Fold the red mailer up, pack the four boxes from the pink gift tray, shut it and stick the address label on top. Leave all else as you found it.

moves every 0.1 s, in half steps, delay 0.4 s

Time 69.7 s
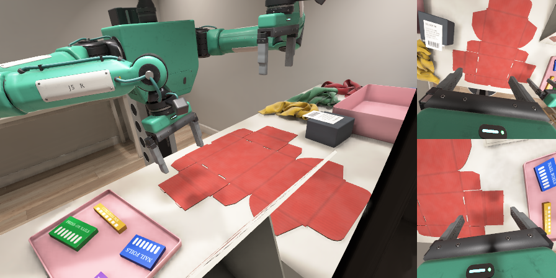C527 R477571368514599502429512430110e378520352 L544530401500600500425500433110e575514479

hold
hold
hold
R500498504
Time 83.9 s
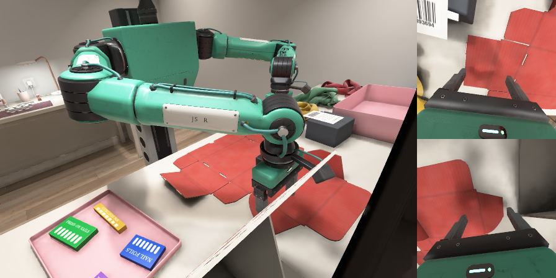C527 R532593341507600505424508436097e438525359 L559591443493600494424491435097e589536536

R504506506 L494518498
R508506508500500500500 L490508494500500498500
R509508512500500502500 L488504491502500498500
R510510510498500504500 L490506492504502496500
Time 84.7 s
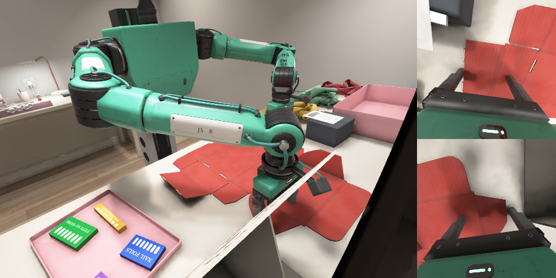C527 R533600342503600502422503438105e442528361 L560599442495600497423494437104e588539533

hold
hold
R502522506498500508495 L496516498506500496495
R502520506494500510500 L496516498508500492500
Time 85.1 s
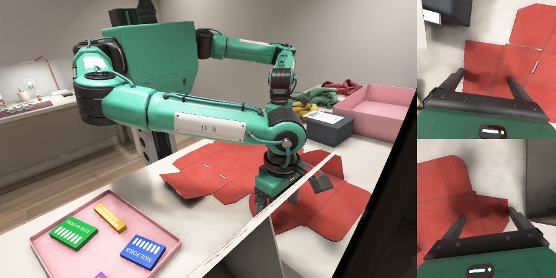C527 R533600342503600501422503437102e443528362 L560600442499600498423498437104e588540531

R502520506494500510500
R502520506494500510500 L496516498508500492500
R502516508489500518500 L496512498513500485500
R502510508483500523505 L494506498519500479500
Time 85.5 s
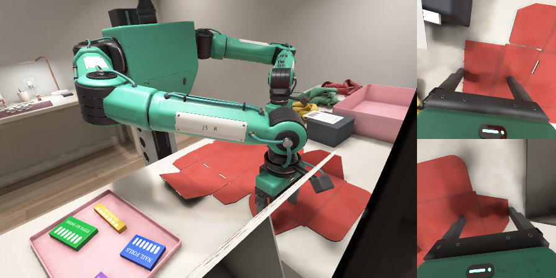C527 R533599342501600500422501437102e444528362 L560600442500600500423500437104e588539530

R504508508481500527500 L494504496521500475500
R504508510481500527500 L492504496521500475505
R506508510481500525505 L492506494519500479500e493492440
R506510510483500521505 L492506494517500481505e492492446
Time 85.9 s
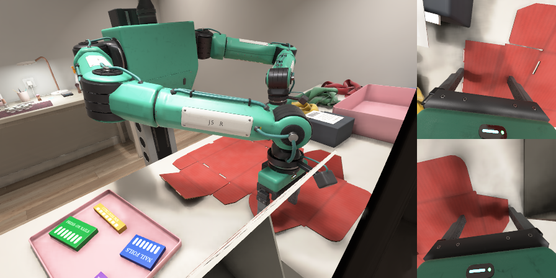C527 R533598342494600494422491438101e448527364 L560598442507600505423509437103e588539525

R506512510487500517505 L490508494515500483500e492490450
R506514510489500516505 L490510494513500485505e492488454
R506514510489500516505 L490510494513500487505e492484456
R506516510491500514505 L492512494511500486505e492486460
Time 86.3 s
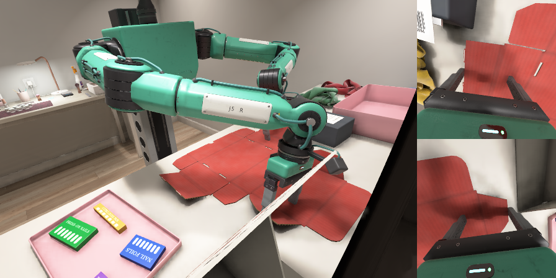C527 R534596343478596481425471440098e457524370 L559596441522596517426528439101e587536515

R506516510491500512505 L490512494511500488505e490484458
R506516510493500512505 L490514494509500488505e490488462
R506516510494500510505 L492514494508500490505e490486464
R504518510496500508505 L492516496506500492505e491486470
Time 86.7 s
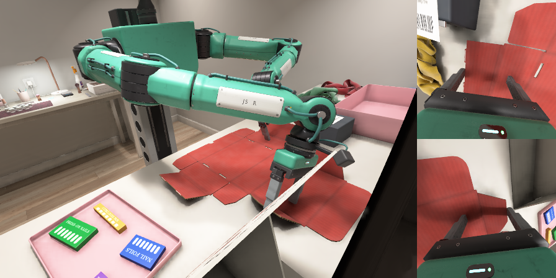C527 R535594344469591473429459443094e464524376 L559594441531591525429540442098e586531506

R502520510498500504500 L494518496504500496505
R502520508 L494518498502500500505
L496520498
L496520498500500502505
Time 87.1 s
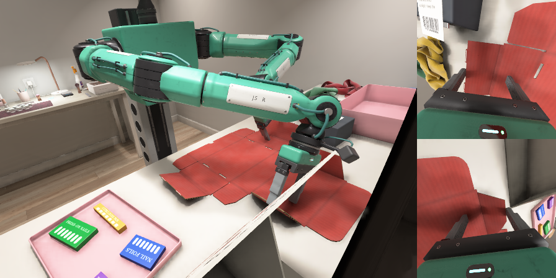C527 R536593344462587468432450446089e469524381 L558593440538587531433549445094e584526499

hold
hold
hold
R492504500513500489514
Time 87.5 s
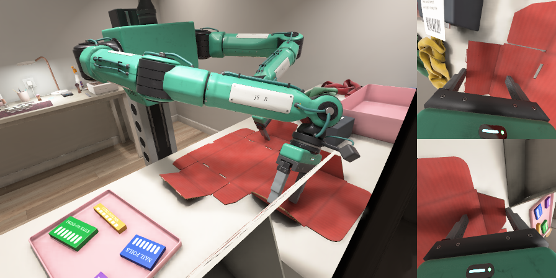C527 R536593344461586467433449446089e469524381 L558593440539586532434551445093e584526498

R484490493523500475505e439472439
R479494487532500463500e409478424
R477508483536500458500
R481530487534500459500
R490538492528502465500 L496520500498502502505
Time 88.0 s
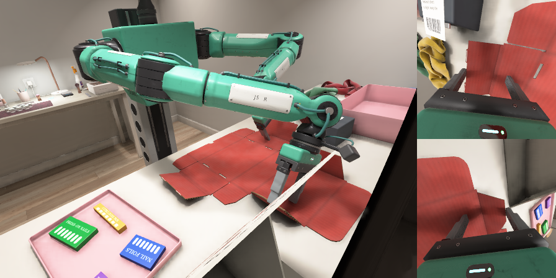C527 R535593344465589471431455444099e463522375 L558593440539586532434551445093e584526498

R500528500519502477500 L496520500498502502500
R506514504511500488500
R515498513
R519484517
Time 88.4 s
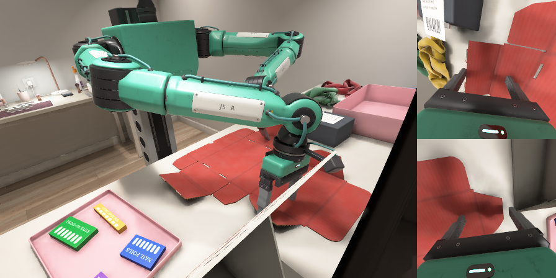C527 R532595342492599493423489437095e445525363 L558593440539586532434551445092e584525499

R525472521
R533472529
R544484538
R554500546e551500532
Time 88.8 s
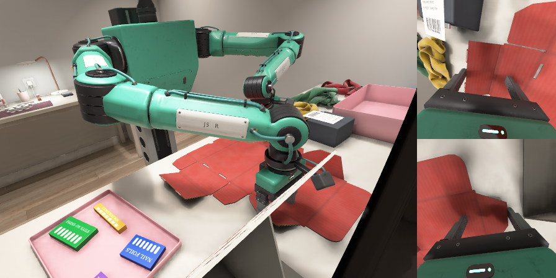C527 R533597343499600500422499437094e445527363 L558593440539586532434551445092e584525498

R560510551 L496522498498502504505
R556514549
R544518538
R533526529 L496520498500502502500
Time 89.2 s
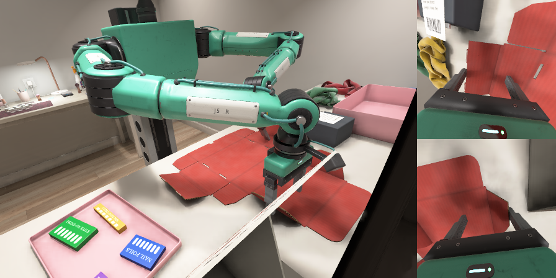C527 R540592348499600499422499437094e452525367 L558593440540586532434551445092e584525498

R519534517
R510534508
R502522504500500498500
R502518502
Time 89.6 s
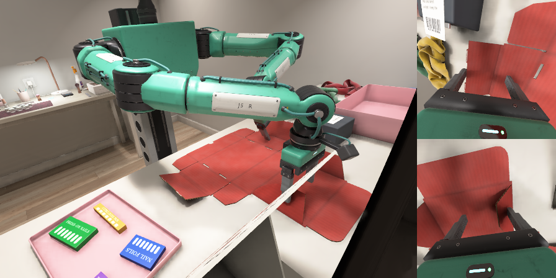C527 R551595357499600499422499437094e461527374 L558593440539586532434551445092e584525498

hold
hold
L496482498500502502514e500464494
Re494512498 L494448498e500416492
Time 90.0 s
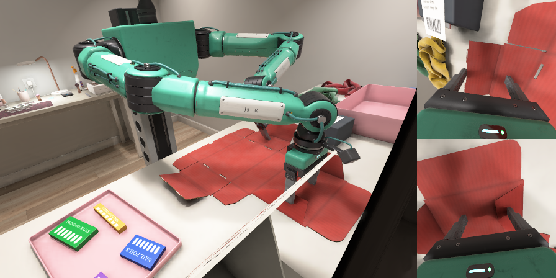C527 R552598358499600498422498437094e463529376 L558593440540586532434551445091e584525498

L494444498498504502496e496416492
L488466499500510504500e498444498
R500516502 L474490499502524510500e494464492
L458496494501538514500e496476494
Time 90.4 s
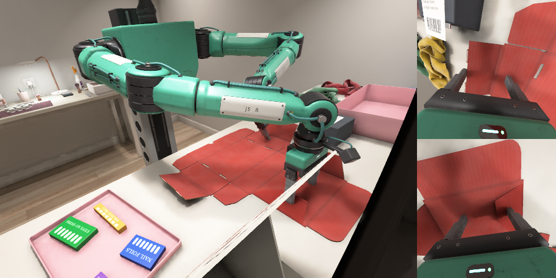C527 R552599358498600498422497437095e463529376 L557590440540586532434551445105e584518497

L442500493501554516500e494492490
L430500491501566520500e496500492
L420502490503576524500e496500492
L414502490503584528500
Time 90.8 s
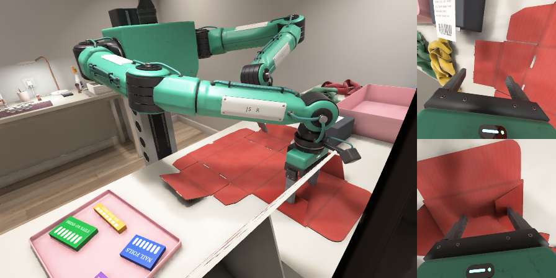C527 R553599358498600498422497437094e463529376 L553584439539588527425548454094e583508496

L410502490503586528500
L410502492503584528500e498530494
L412502492503580526500e498526492
L420502494503572524500
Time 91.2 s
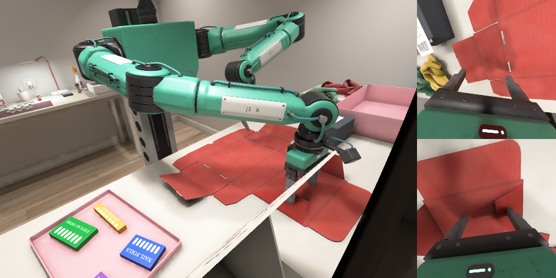C527 R553599358498600498422497437094e463529376 L538584437535593510406535498094e582508495

L432500495501560520500
L446500498501548516500
L464502498502530510500
L480508499500516506500
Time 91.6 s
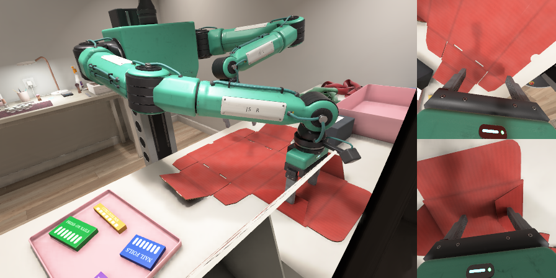C527 R553599358498600498422497437094e463529376 L520585436517598496417517554094e582512493

L494526498500506502500
L500540498
L502530498
L502512498
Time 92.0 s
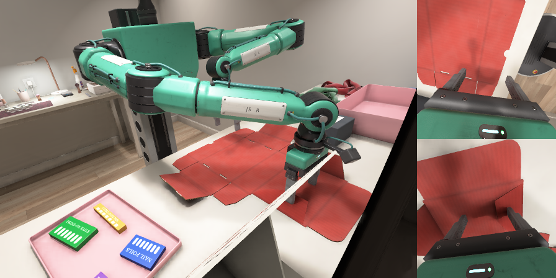C527 R553599358498600498422497437094e463529376 L510585435506600493436509576094e581514491

L500502500
hold
hold
hold
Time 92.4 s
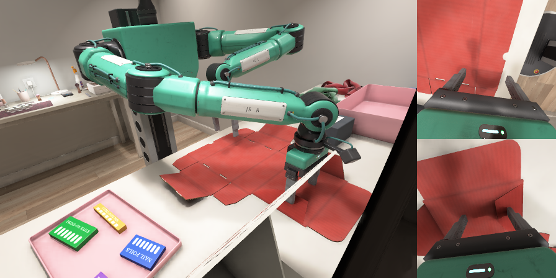C527 R553599358498600498422497437094e463529376 L510591435506600493437509577094e581518490

L492506492500498500510
L487514485
L488530489
L496540496
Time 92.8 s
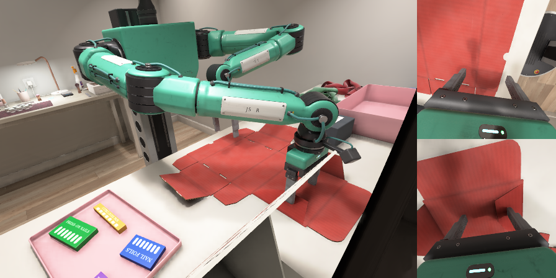C527 R553599358498600498422497437094e463529376 L510591435506600493437509577094e581518490

L502534500
L502520498
L504508492
L509504488502500502500
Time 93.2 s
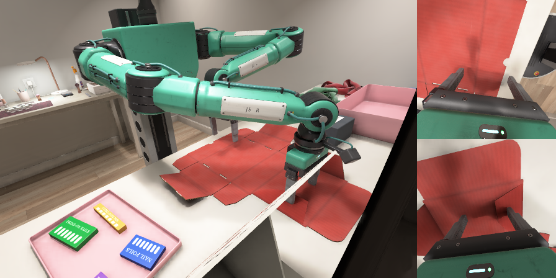C527 R553599358498600498422497437094e464529376 L508596433506600493436509577104e579522487

L508506490504498504500e500500502
L504510496508498506500e500500500
L502514496506500504500e498508498
L502518496504500502500e498512498
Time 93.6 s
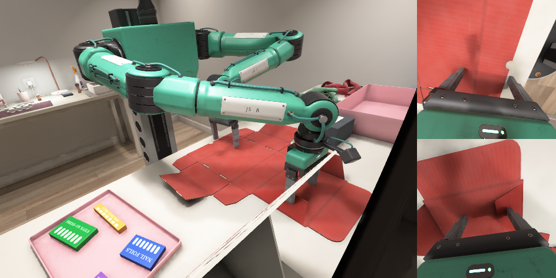C527 R553599358498600498422497437094e463529376 L509599432505600494436508577104e579524487

hold
hold
hold
L502518496504500504495
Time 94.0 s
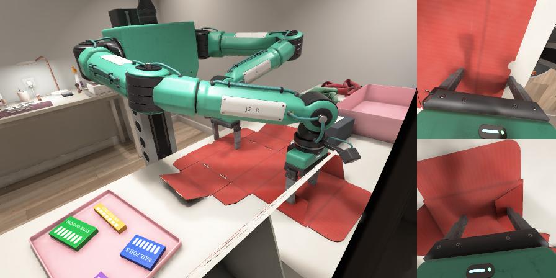C527 R553598358498600497422497437094e464529376 L509600431502600498436503577104e579524487

L502518496508500506500
L502518496510500508500
L502518496510500508500
L502512496515500515500
L502508494523500519500
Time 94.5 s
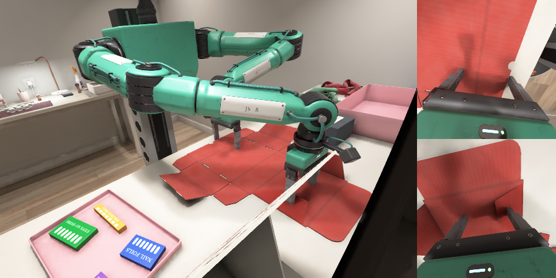C527 R553598358498600497422497437094e464529376 L509600431501600498436502577104e579524487

L504506494527500523500
L504506492525500521505
L504506492523500521500
L506508492521500519505
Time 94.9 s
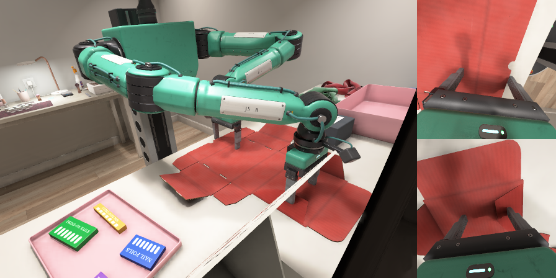C527 R553598358498600497422497437094e464529376 L509599431496600504436494576103e579524488

L506508492519500517500
L504510492517500515505
L504512492515500513505
L504512492513500513505
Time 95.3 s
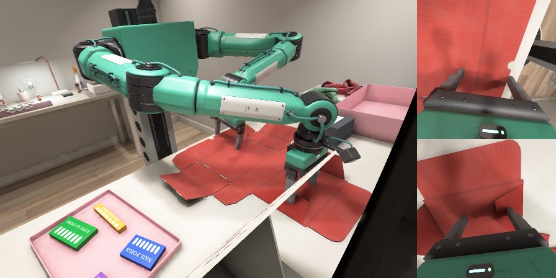C527 R553598358498600497422497437094e464529376 L510596431484597519438475574101e579526487

L506512492513500513500
L506514492513500513505
L506514492512500511505
L504516492510500508505
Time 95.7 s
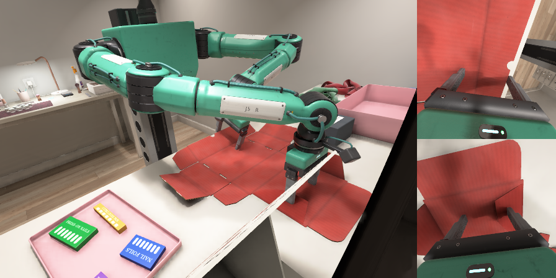C527 R553598358498600497422497437094e464529376 L510595430476593529441462571098e578528486

L504518494506500504505
L502520496502500502505
hold
hold
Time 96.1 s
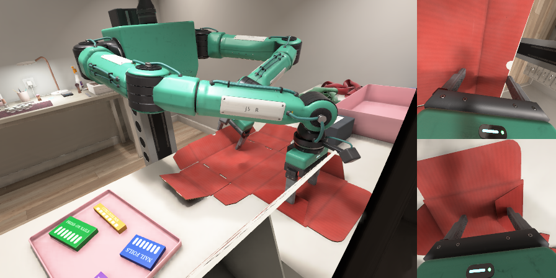C527 R553598358498600497422497437094e464529376 L511593429469588537444452567095e578529485

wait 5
L502518498498500498514
R502516500 L496500504488500489500e508480508
R504516498504498496500 L492484510475500481500
R504516498 L487494513463500470487
L483510521458500464500
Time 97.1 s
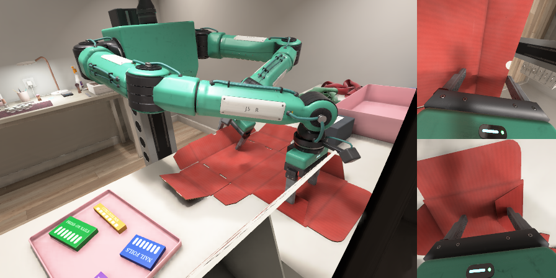C527 R553598358498600497422497437094e464529376 L511593429468587538444450567094e577529485

L485532517459500466500
L494540506467500475500
L502528496481500485500
L509508488492500494500
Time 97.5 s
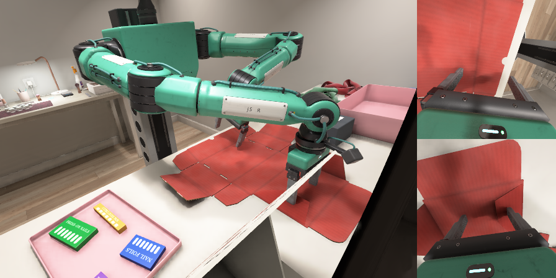C527 R553599358498600498423497437094e465529377 L509592431484597520438474574094e580522488

L515486481e500482498
L517470477
L521460473492500494500
L528458465485500487500
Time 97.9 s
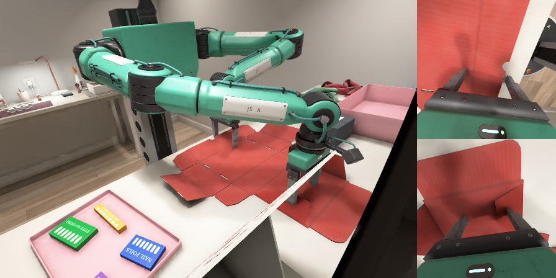C527 R553598358498600498423497437094e464529377 L509598432500600500436500576094e580522487

L536460454475500481500
L547464442467500475500
L551474438463498470500
L549482442465498468500
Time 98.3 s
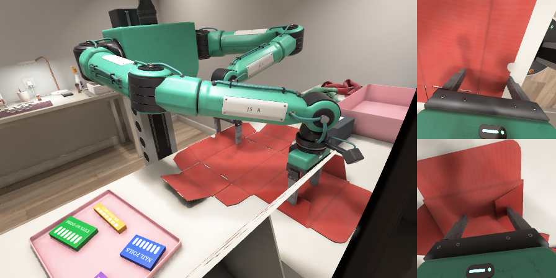C527 R554598357498600497423497436094e464529377 L512592428502600497436504577095e580516488

L538492456469500473500
L527504467475500479500
L517510479483500485500
L509512488490500492500e498502494
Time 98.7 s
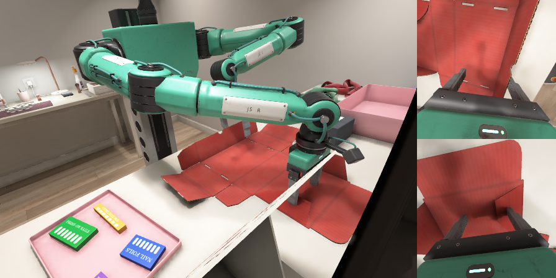C527 R554598357498600497423497436094e464529377 L521584418519595476439530573094e579511487

R496508504 L504510494494500496500
R492496500
R482474491
R469454479
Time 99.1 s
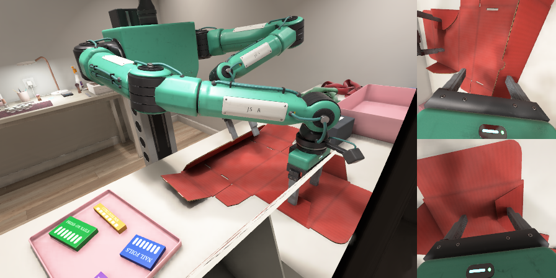C527 R554598357498600497423497436094e464529377 L525585412531588463444548567094e579511486

R457462466e459476466
R448488460
R436512449
R430522445
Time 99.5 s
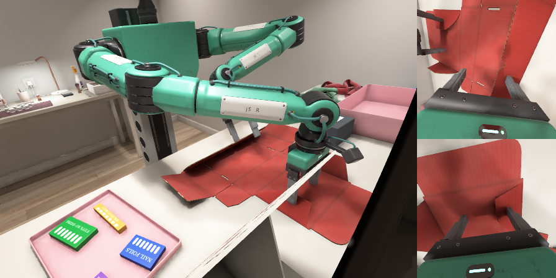C527 R552595356499600499423499436094e460526373 L526586411531587462444549567093e579511486

R452516462
R481504487
hold
hold
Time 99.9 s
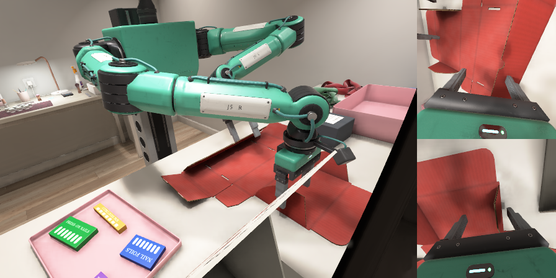C527 R540594347500600499423499436094e448526364 L526586411532587462444550567093e579511486

hold
hold
R500498502
hold
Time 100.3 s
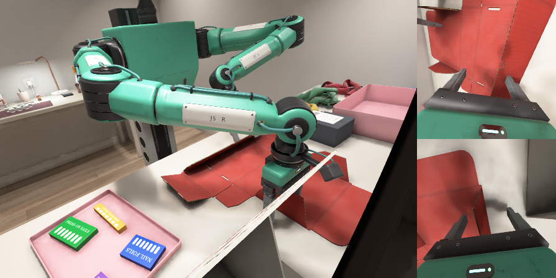C527 R536595343500600499423500436094e446526363 L526586411532587461444550566093e579511486

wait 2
R502498494500500500460
R505498486500502500460 L500506502
R502500490500502500460 L500508502
R500500496500500500460 L500510502
R498500500500500500460 L500510502
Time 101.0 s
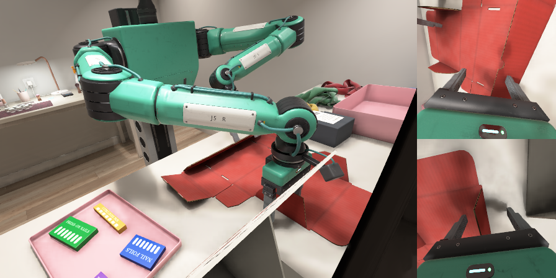C527 R536595343500600499423499436094e447526364 L526586411532587461444550566093e579511486

R498498500500500500471 L500512502
hold
hold
hold
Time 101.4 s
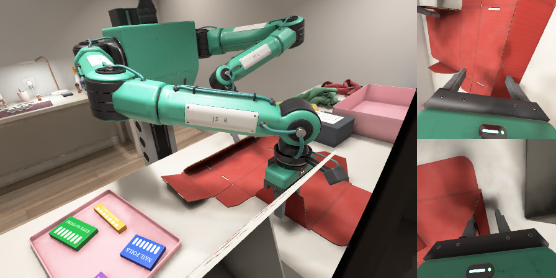C527 R537595341500600499423500437019e448526364 L526586411532587461444550566093e579511486

R498488502496500498500
R496476504494500496505e488482491
R492462510490500492500e473474483
R487450513488500489500e463466478
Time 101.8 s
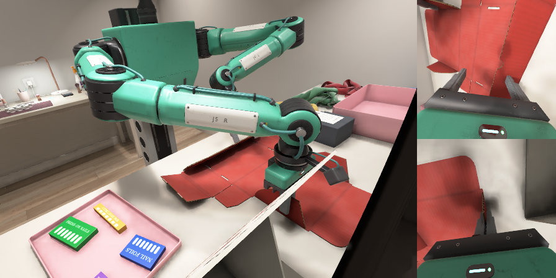C527 R537595341500600500422500437002e448526364 L526586411531587461444550566093e579512486

R483438523485498487500
R477432533483498485500
R470426543483498485500
R464428550481498483500
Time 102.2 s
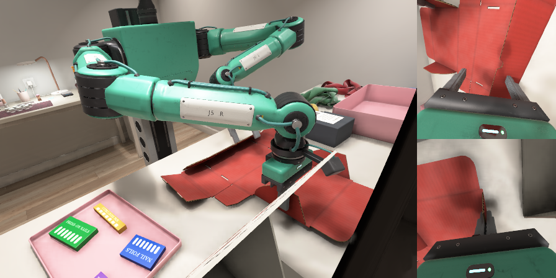C527 R536590342505600493422500437002e441521360 L526586411531587462444550567093e579512486

R459434558479498483500
R455442564479498483500
R451456568479498483500e448474490
R449470570479498483500e460476494
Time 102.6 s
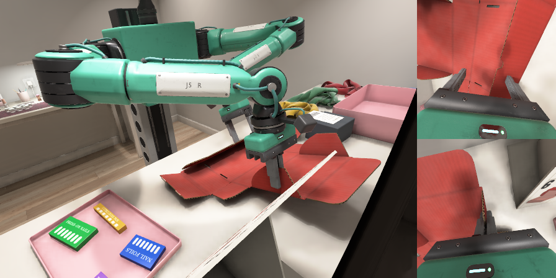C527 R531576348517596478422500438003e427512355 L526587411531587462444549567093e579512486

R449482570479496485500
R449494570481496485500 L502504500
R449502570479498483500 L502498500500500500500
R453508566481498485500 L502488500504500502500
